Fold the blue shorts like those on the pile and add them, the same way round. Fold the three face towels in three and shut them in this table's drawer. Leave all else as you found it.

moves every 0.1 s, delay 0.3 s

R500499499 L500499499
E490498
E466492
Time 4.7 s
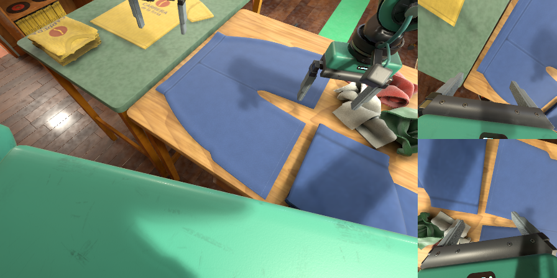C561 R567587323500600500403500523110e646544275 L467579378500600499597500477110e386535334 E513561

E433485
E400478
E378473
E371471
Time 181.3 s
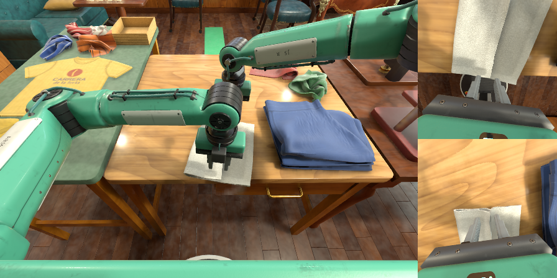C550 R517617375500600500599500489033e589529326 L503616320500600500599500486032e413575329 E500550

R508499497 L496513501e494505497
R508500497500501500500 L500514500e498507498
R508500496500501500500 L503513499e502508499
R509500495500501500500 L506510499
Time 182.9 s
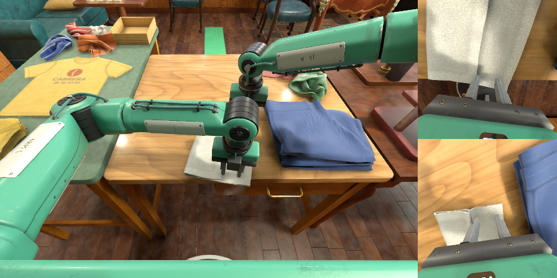C550 R529618370500600500598500482036e601528322 L516624319499600500599500484035e426579331 E500550

R504500497 L510491500500501500500
R502499498 L507493500
R500499499
L501499499500500499500
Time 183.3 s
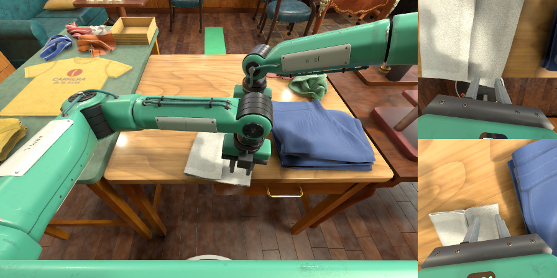C550 R532619369500600500598500481036e603528321 L522621320499600500599501483035e431577332 E500550

hold
L499499499
R500499499
hold
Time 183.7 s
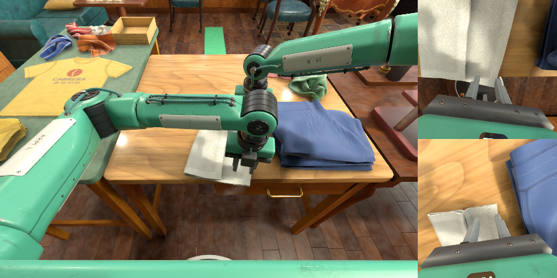C550 R532619369500600500598500481036e603528321 L523620320500600500598500483035e432577332 E500550

L499499499
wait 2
R499501499 L499501499
R500504500 L500504500
R500507500 L501507500
R500508500 L501509500
R500509500501501499500e496503503 L500510500
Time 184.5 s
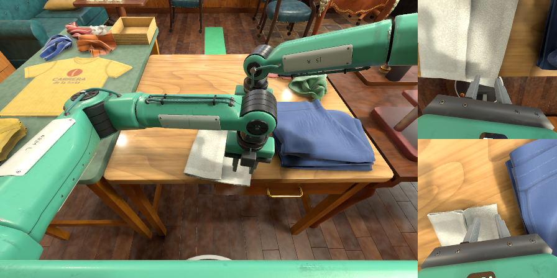C550 R532620369500600500598500481036e603528321 L523621320500600500598500483035e432578332 E500550

R500509499e496503503 L500509500
R500507499e496504503 L499507499
R500505499 L500505498
L500503499
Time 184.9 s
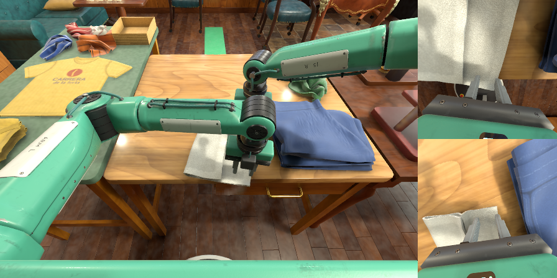C550 R532624370500600501598500480036e602530322 L523625320500600500598500483035e432580331 E500550

R499500499
L499499499
hold
hold
